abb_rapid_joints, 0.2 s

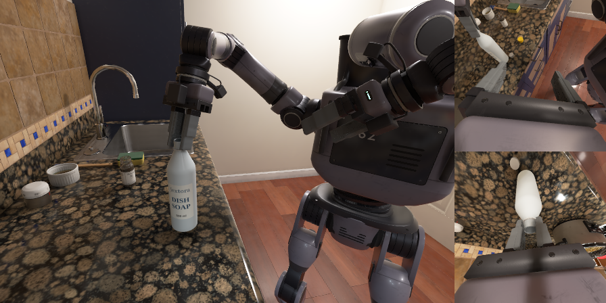R joints -22 131 31 94 120 -71 24, 486 -370 246, 34 1 -94, 0 100 1, 25. L joints 139 14 -115 98 -3 39 -79, 343 -112 287, -13 -76 -63, -85 41 -32, 94. Torso joints 379. Camera 825 -37 425, -78 -49 -39, -54 84 3
T_ROB_R: MoveAbsJ [-22.2,131.1,31.0,93.7,120.0,-71.0,24.2], vmax, fine, tool0;
T_ROB_R: g_MoveTo 25.1;
T_ROB_L: MoveAbsJ [139.0,14.1,-114.8,97.9,-3.3,39.0,-79.1], vmax, fine, tool0;
T_ROB_L: g_MoveTo 94.0;
Set_torso [378.8];

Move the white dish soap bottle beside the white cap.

T_ROB_R: MoveAbsJ [-18.3,132.3,31.5,103.2,120.1,-69.8,32.8], vmax, fine, tool0;
T_ROB_R: g_MoveTo 0.0;
T_ROB_L: MoveAbsJ [130.7,15.8,-114.2,105.3,0.1,17.9,-76.9], vmax, fine, tool0;
